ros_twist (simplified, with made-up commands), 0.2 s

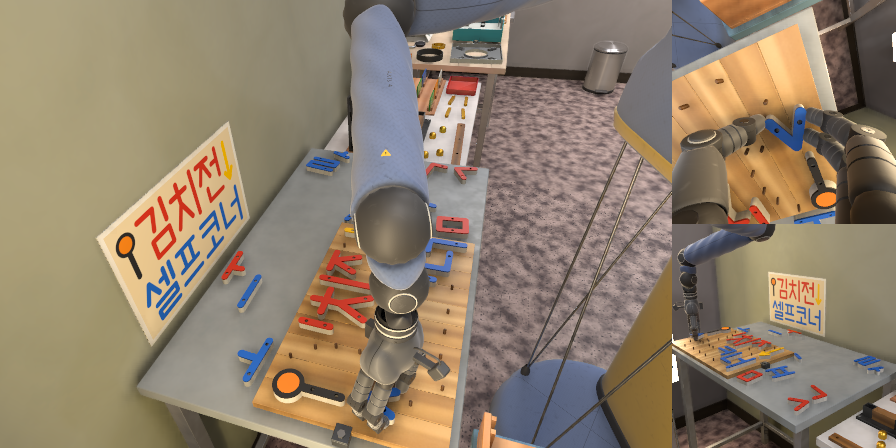R 634 261 45, 3 2 -100, 68 73 3, 48, tips 0 -35 177, 15 35 178, -15 36 178. Base. Camera 685 655 724, 4 -78 -62, -100 0 -5

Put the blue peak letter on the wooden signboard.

twist: {linear: {x: 0.000, y: 0.001, z: -0.020}, angular: {x: 0.00, y: 0.00, z: 0.00}}
gripper: {position: 0.033}
thumb: {thumb_x: 0.000, thumb_y: 0.000, thumb_z: 0.000}
index: {index_x: 0.000, index_y: 0.000, index_z: 0.000}
middle: {middle_x: 0.000, middle_y: 0.000, middle_z: 0.000}
cmd_vel: {linear: {x: 0.000, y: 0.000}, angular: {z: 0.00}}
